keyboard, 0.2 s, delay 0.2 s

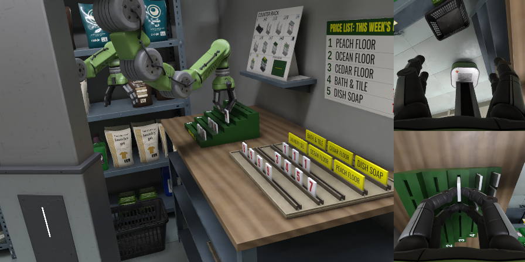R 89 363 1380, 0 100 -1, -97 0 -25, 1, tips 18 -9 147, 18 8 147, -18 5 146, -18 -6 146. L -410 336 1595, 0 100 0, 98 0 -19, 126, tips 18 74 147, 18 -74 147, -18 -74 147, -18 74 147. Base. Camera 503, -3 31 95, 100 9 0

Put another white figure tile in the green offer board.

R> d1 f6 x1
